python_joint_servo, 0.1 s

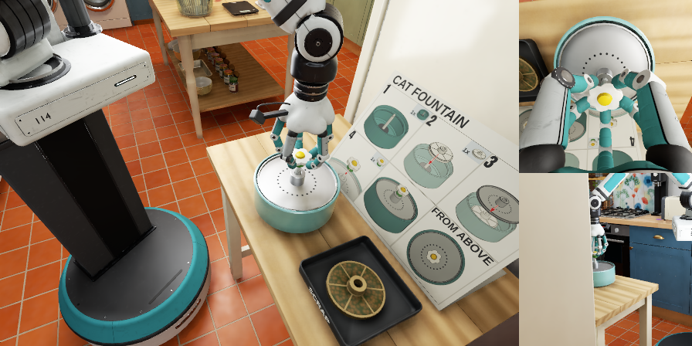R joints -26 36 97 0 47 -64, 566 246 155, 0 0 -100, 0 100 0, 42, tips 0 -29 146, 27 -9 146, 16 23 146, -17 23 145, -29 -9 145. Torso joints 725. Base. Camera 761 -185 573, -40 58 -71, 81 58 2
arm.servo_j([-0.449, 0.624, 1.697, 0.005, 0.818, -1.123])
arm.gripper.move(0.042)
arm.move_thumb(0.000, -0.029, 0.146)
arm.move_index(0.027, -0.009, 0.146)
arm.move_middle(0.016, 0.023, 0.146)
arm.move_ring(-0.017, 0.023, 0.145)
arm.move_little(-0.029, -0.009, 0.145)
torso.move(0.725)
base.move(0.000, 0.000, 0.000)

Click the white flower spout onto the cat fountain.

arm.servo_j([-0.450, 0.628, 1.694, 0.003, 0.819, -1.121])
arm.gripper.move(0.027)
arm.move_thumb(0.000, -0.002, 0.130)
arm.move_index(-0.010, 0.005, 0.119)
arm.move_middle(-0.005, -0.010, 0.120)
arm.move_ring(0.005, -0.007, 0.122)
arm.move_little(0.009, 0.001, 0.121)
